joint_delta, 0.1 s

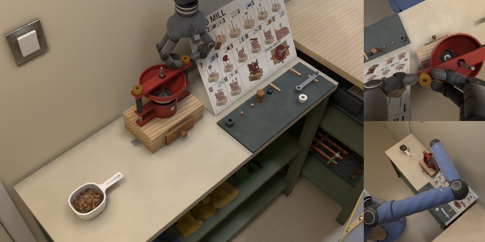R joints 114 42 -123 108 -69 12 103, 744 -279 216, 0 0 -100, 65 76 0, 27, tips 0 -26 158, 15 24 161, -15 24 160. Torso joints 709. Base. Camera 243 515 1095, 34 -53 -78, -84 -55 0

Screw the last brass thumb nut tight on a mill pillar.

R510494483502511501269499t500500500i500500500m500500500 B500500500
